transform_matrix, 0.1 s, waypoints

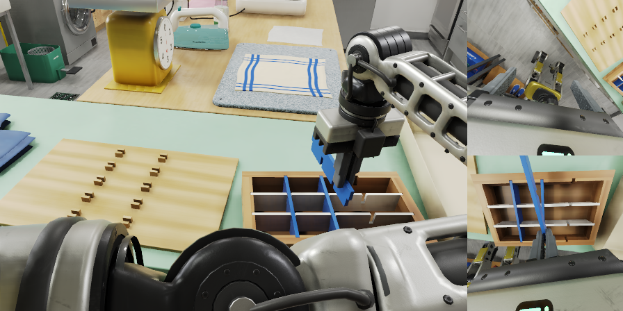R 347 -435 131, 6 0 -100, 10 -100 0, 5. L 260 169 356, 0 0 -100, 29 -96 0, 110. Camera -95 -202 505, 81 -10 -58, -12 -99 1
right matrix: 0.993 0.098 0.061 0.347 0.098 -0.995 0.001 -0.435 0.061 0.005 -0.998 0.131; gripper: 0.005
left matrix: 0.956 0.293 0.001 0.260 0.293 -0.956 -0.004 0.169 -0.001 0.004 -1.000 0.356; gripper: 0.110

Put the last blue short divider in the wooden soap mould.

right matrix: 0.999 -0.033 0.022 0.329 -0.033 -0.999 0.000 -0.470 0.022 -0.001 -1.000 0.125; gripper: 0.000
left matrix: 0.961 0.278 0.001 0.260 0.278 -0.961 -0.002 0.169 0.001 0.003 -1.000 0.356
